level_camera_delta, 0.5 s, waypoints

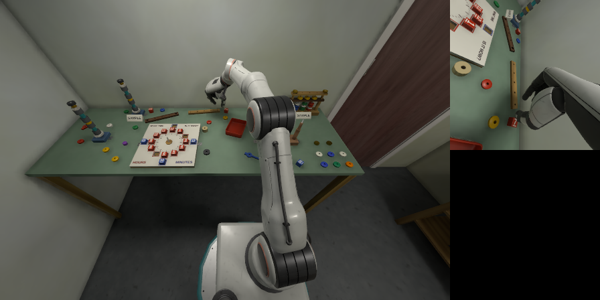R -42 536 831, 17 93 32, -88 0 47, 19, tips 22 38 177, 21 95 178, 9 62 105, -14 57 94, -30 56 85. Base. Head 0 50. Camera 1410, 0 77 64, 100 0 0

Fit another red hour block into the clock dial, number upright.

R547524529506479498501t500500500i500500500m500500500r500500500l500500500 B500500500 E501500
